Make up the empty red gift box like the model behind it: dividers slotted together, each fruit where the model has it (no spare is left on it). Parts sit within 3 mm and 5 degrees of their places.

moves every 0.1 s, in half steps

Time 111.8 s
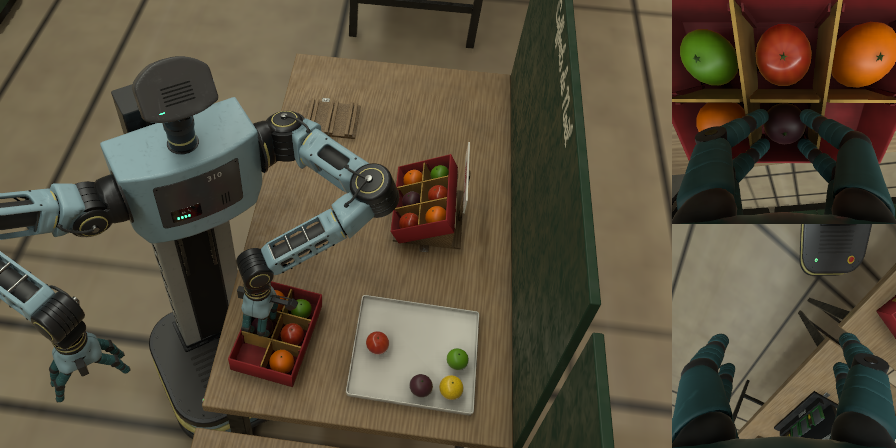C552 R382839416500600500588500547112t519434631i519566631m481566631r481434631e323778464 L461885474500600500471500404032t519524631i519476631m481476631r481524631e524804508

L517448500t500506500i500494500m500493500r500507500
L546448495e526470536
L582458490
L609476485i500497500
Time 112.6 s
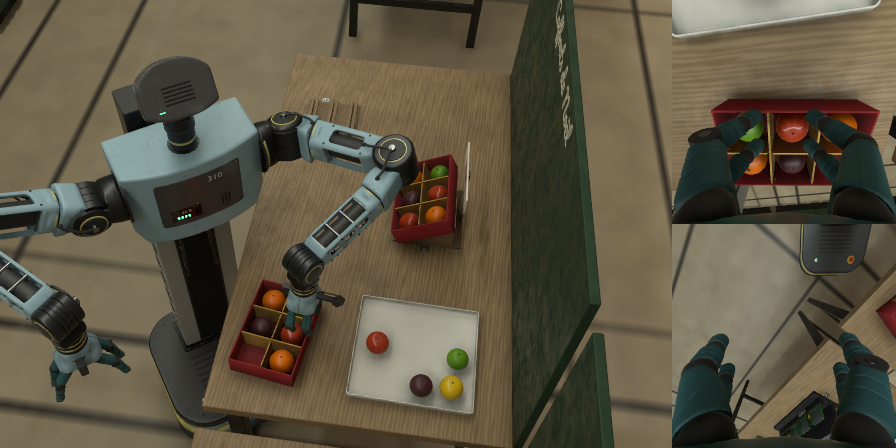C552 R383839417500600500588500547112t519434631i519566631m481566631r481434631e323778464 L486875471499600500471500404044t519530631i519470631m481469631r481530631e537801527

L629500481
L629500481
L629500483e512504534
L622500485
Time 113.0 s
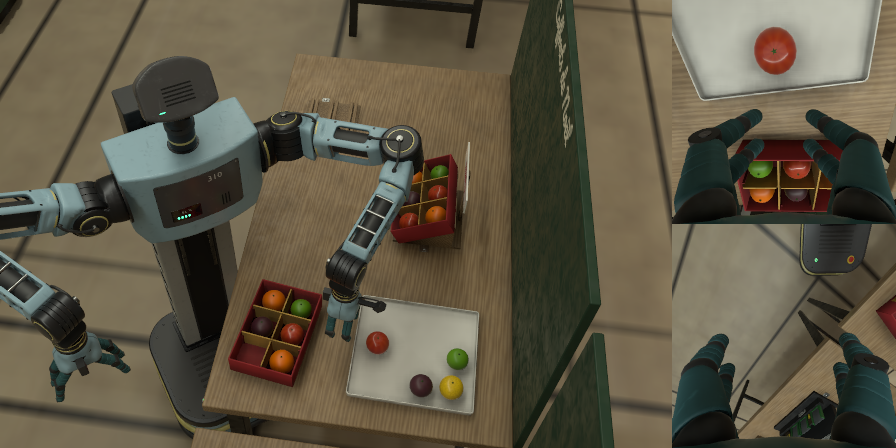C552 R383839417500600500588500547112t519434631i519566631m481566631r481434631e323778464 L511875467499600501471500404044t519530631i519470631m481469631r481530631e540803535

L609500485
L582504488
L558508492
L530510498
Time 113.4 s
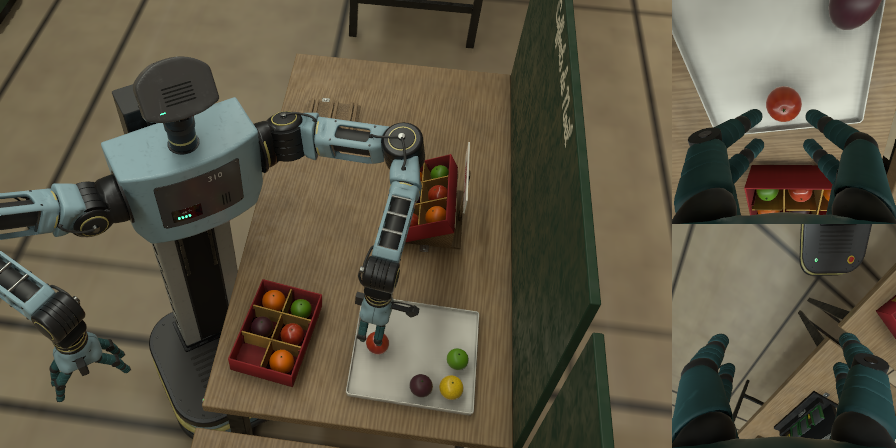C552 R383839417500600500588500547112t519434631i519566631m481566631r481434631e323778464 L527876465499600501471500404044t519530631i519470631m481469631r481530631e541804538

L513508500
hold
hold
L497500501
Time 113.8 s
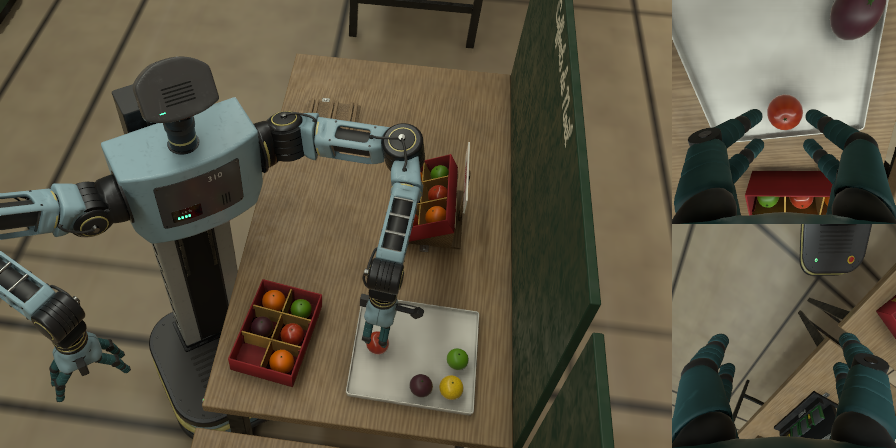C552 R383839417500600500588500547112t519434631i519566631m481566631r481434631e323778464 L529877464500600500471500404044t519530631i519470631m481469631r481530631e541804538

hold
hold
hold
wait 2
L499516502
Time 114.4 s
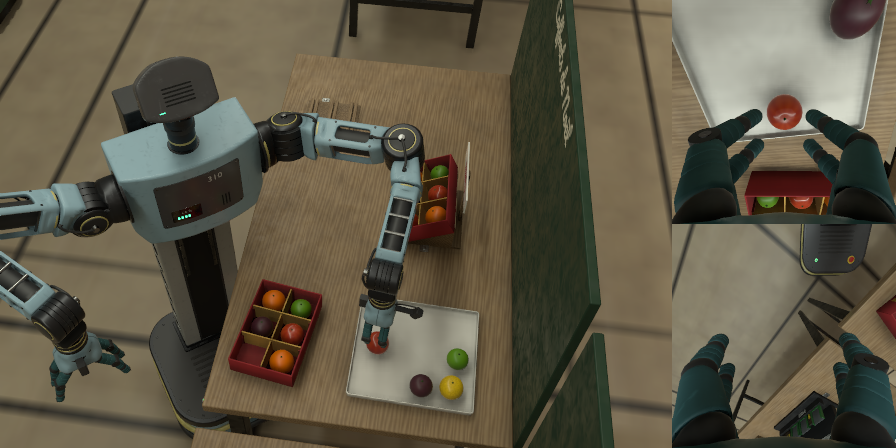C552 R383839417500600500588500547112t519434631i519566631m481566631r481434631e323778464 L529877464500600500471500404044t519530631i519470631m481469631r481530631e541804538

L499532502
L501542503
L502542501498500499500
L499538502
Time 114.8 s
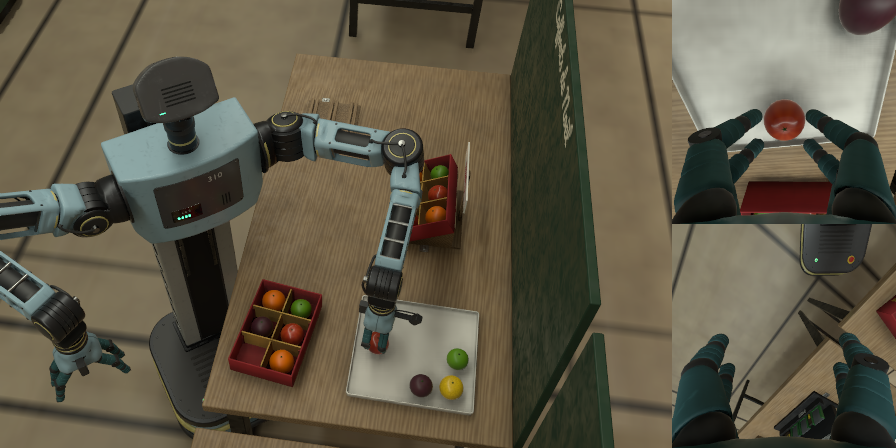C552 R383839417500600500588500547112t519434631i519566631m481566631r481434631e323778464 L529884464500600500471500404044t519530631i519470631m481469631r481530631e541806537

L499530502
L499518502
L499508502
hold
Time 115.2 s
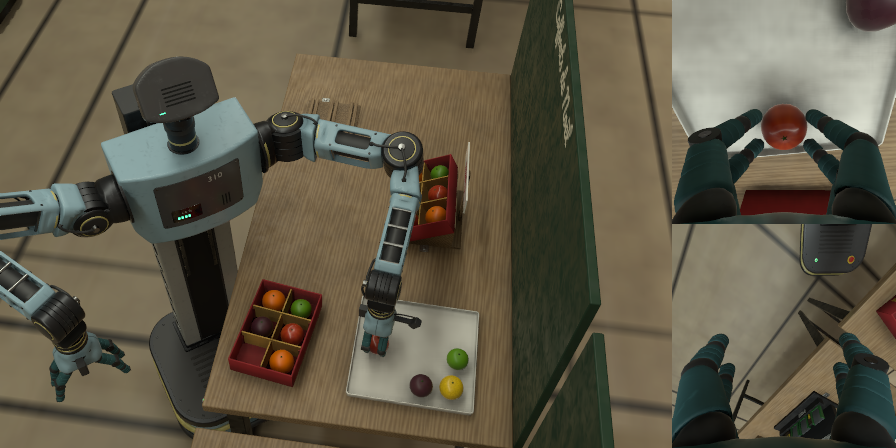C552 R383839417500600500588500547112t519434631i519566631m481566631r481434631e323778464 L529888464500600500471500404044t519530631i519470631m481469631r481530631e541808536

Lt500495500i500506500m500505500r500494500
Lt500489500i500512500m500511500r500488500
Lt500489500i500512500m500511500r500488500
Lt500489500i500512500m500511500r500488500
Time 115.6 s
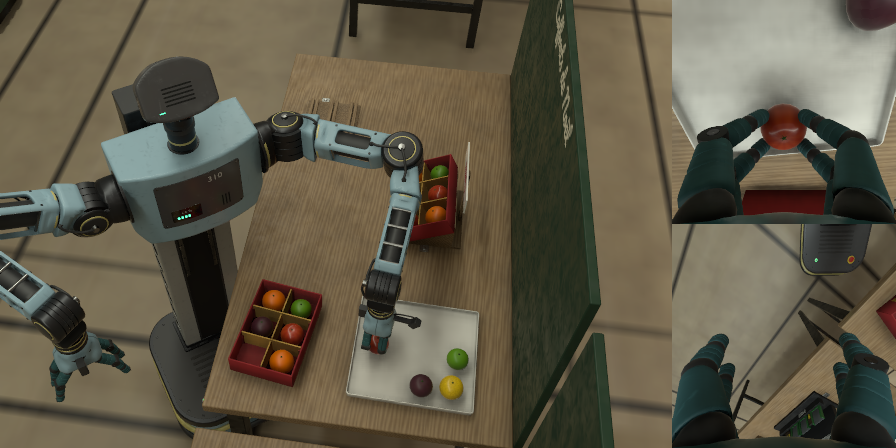C552 R383839417500600500588500547112t519434631i519566631m481566631r481434631e323778464 L529888464500600500471500404028t519521631i519477632m481477631r481523632e541808536

Lt499500500i500503499m500501500r500498499
Lt499498498i500508497m500505498r500493497
Lt500495497i500512495m500510496r500489495
Li500511496m500509497r500489496
hold
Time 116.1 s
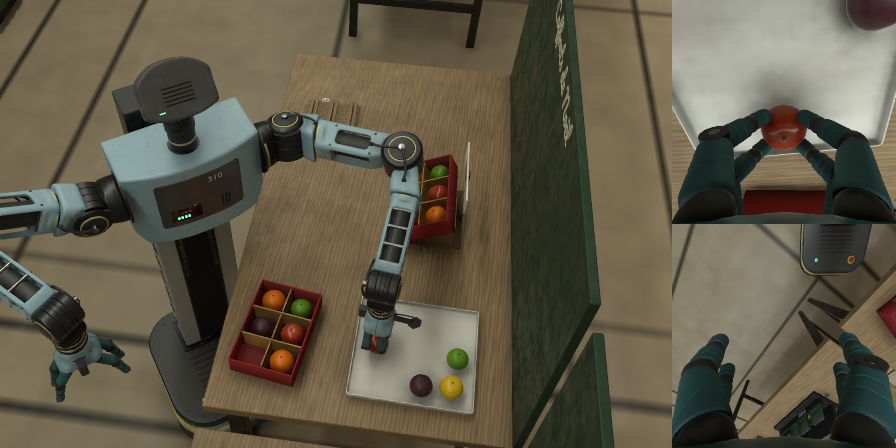C552 R383839417500600500588500547112t519434631i519566631m481566631r481434631e323778464 L529888464500600500471500404026t519521630i519479631m481478630r481522631e541808536

Lt500498500i500506498m500504499r500493498
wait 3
L499498502
L499494502
L499488502
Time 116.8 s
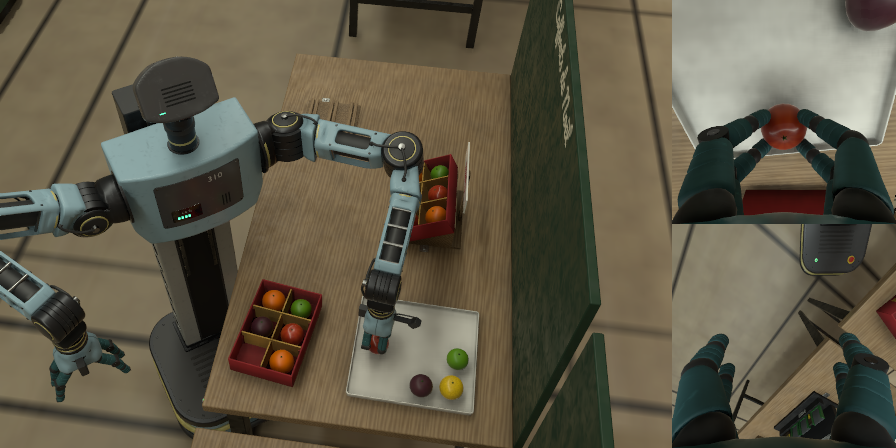C552 R383839417500600500588500547112t519434631i519566631m481566631r481434631e323778464 L529887464500600500471500404026t519521631i519479631m481478630r481522631e541808536

L501478503
L499460502
L497442503
L478428501t499497499e497470501
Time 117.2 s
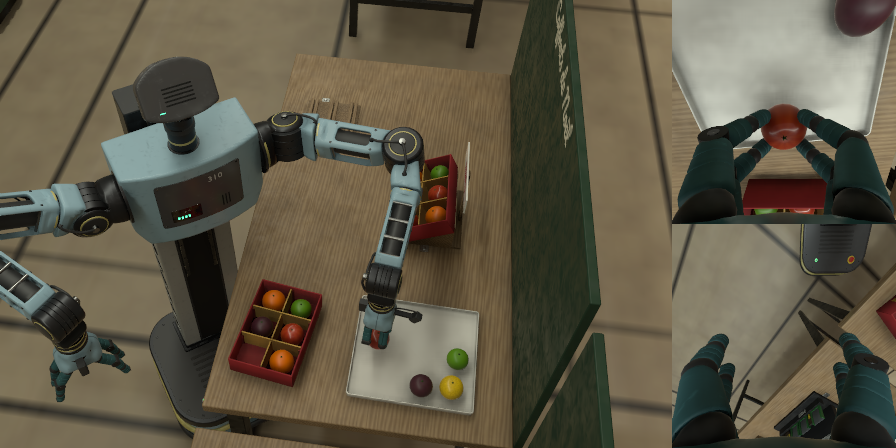C552 R383839417500600500588500547112t519434631i519566631m481566631r481434631e323778464 L529882464500600500471500404026t519521631i519479631m481478630r481522631e541806537

L456424498t499496499i500508498m500506498r500492498e495466496
L422442494t500495499i500509498m500507498r500491498e489470477
L393468491i500509497m500508497r500490497e484480461
L376488491m500508498e478486446
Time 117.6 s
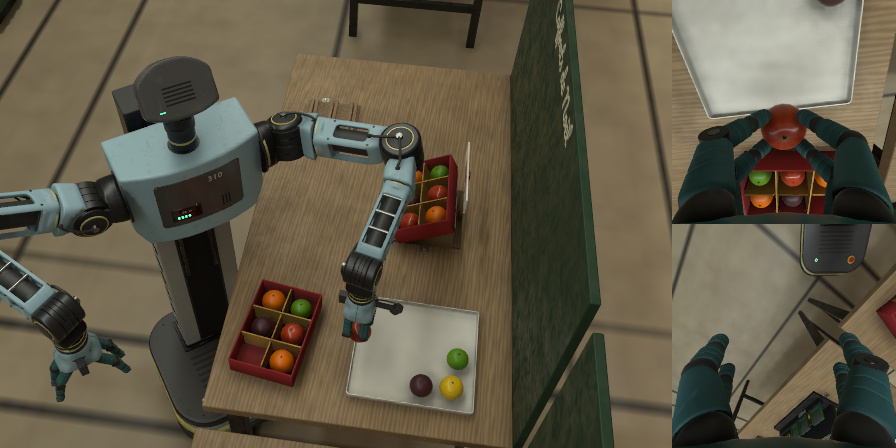C552 R383839417500600500588500547112t519434631i519566631m481566631r481434631e323778464 L515871463501600500471500404025t519520631i519479631m481479630r481521631e540801535

L370496489e474486440
L370498491m500507498
L372500492
L372500492
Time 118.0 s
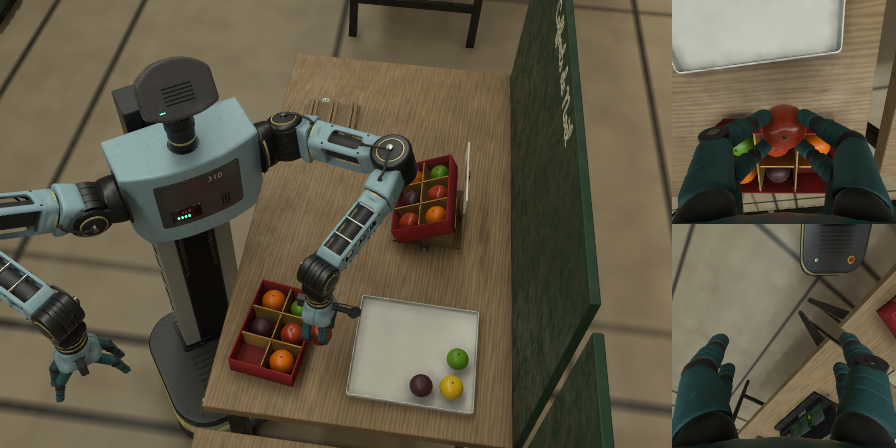C552 R383839417500600500588500547112t519434631i519566631m481566631r481434631e323778464 L495871461501600500471500404025t519520631i519479630m481479630r481521631e535799524

L370498491
L370498491
L372498490
L380500492
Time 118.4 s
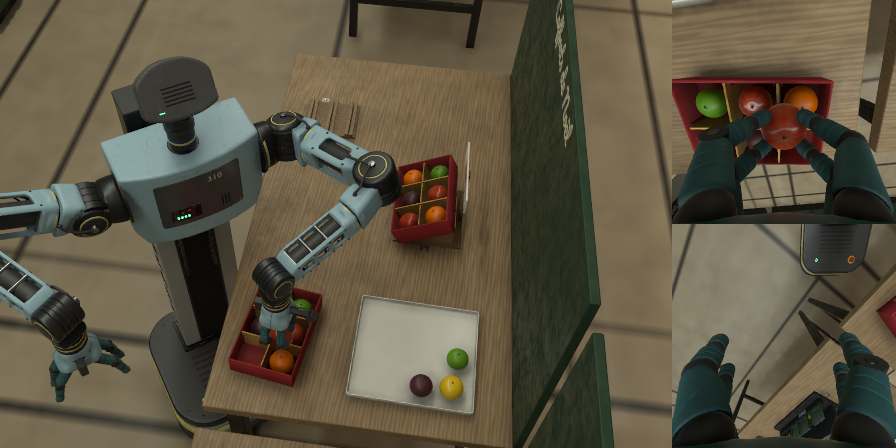C552 R382839417500600500588500547112t519434631i519566631m481566631r481434631e323778464 L473871458501600500471501404025t519520631i519479630m481479630r481521631e525798511

L391500492
L415502494e444498453
L442504497
L470506500
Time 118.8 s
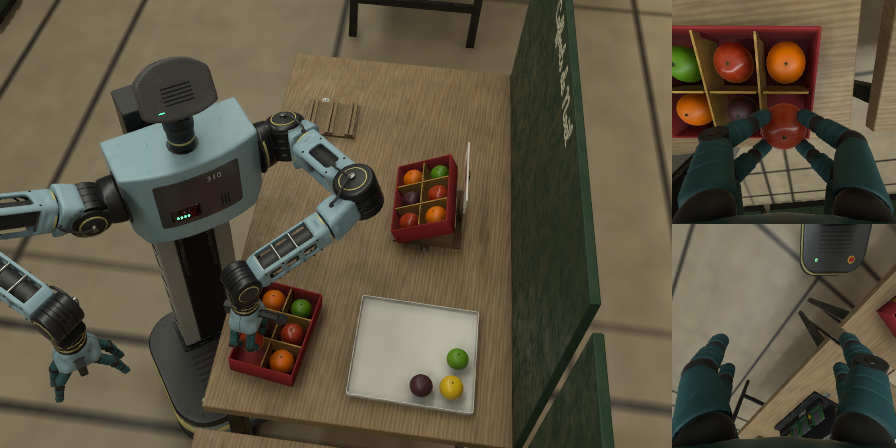C552 R382839416500600500588500547112t519434631i519566631m481566631r481434631e323778464 L456872457501600500471501404025t519520631i519479630m481479630r481521631e515798502

L489506502499500502500
hold
hold
hold
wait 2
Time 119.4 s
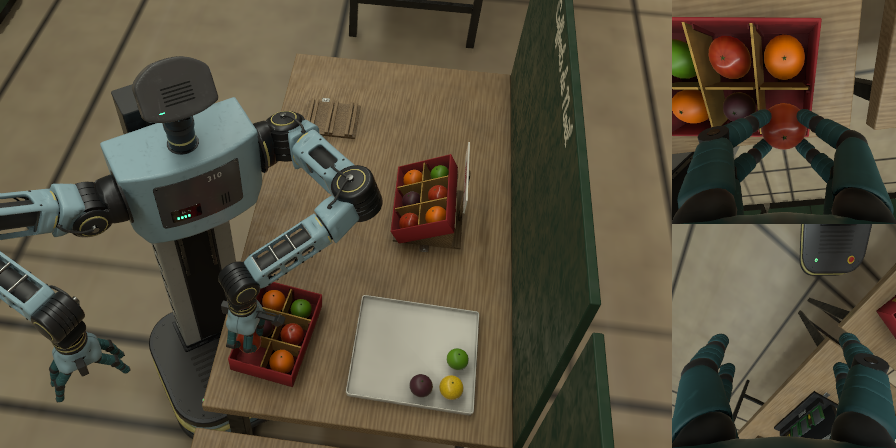C552 R382839416500600500588500547112t519434631i519566631m481566631r481434631e323778464 L455872456500600500471500404025t519520631i519479630m481479630r481521631e515798501

hold
hold
L501520503
L501540503
L501554503
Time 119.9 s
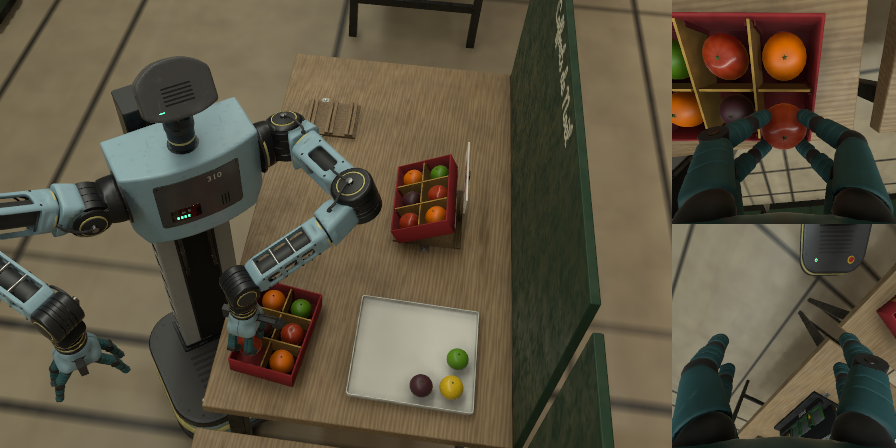C552 R382839417500600500588500547112t519434631i519566631m481566631r481434631e323778464 L455876456500600500471500404025t519520631i519479630m481479630r481521631e514800500

L502554501
L501548503
L501538503
L501522504
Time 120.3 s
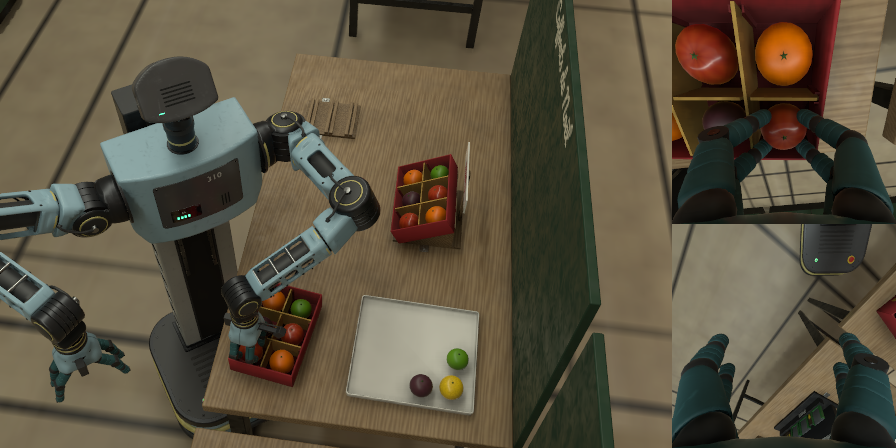C552 R382839416500600500588500547112t519434631i519566631m481566631r481434631e323778464 L455885456500600500471500404025t519520631i519479630m481479630r481521631e514804499

Li500506499m500505499r500493499
Lt500499500i500502500m500502500r500498500
L501500503t500501500i500499500m500499500r500501500
Lt500502500i500498500m500498500r500502500
